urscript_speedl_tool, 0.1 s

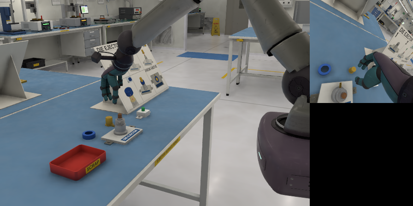R -155 330 1017, 0 100 0, -58 -1 82, 31, tips 15 24 124, 24 70 125, 6 70 125, -10 41 62, -22 39 57. Base. Camera 444, 0 32 95, 100 1 0

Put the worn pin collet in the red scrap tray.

speedl(in_tool([0.003, -0.151, 0.000, 0.00, -0.04, 0.32]), a=5)
rq_move(173)
set_thumb([0.000, 0.000, 0.000])
set_index([0.000, 0.000, 0.000])
set_middle([0.000, 0.000, 0.000])
set_ring([0.000, 0.000, 0.000])
set_little([0.003, 0.000, 0.014])
set_base([0.000, 0.000, 0.00])
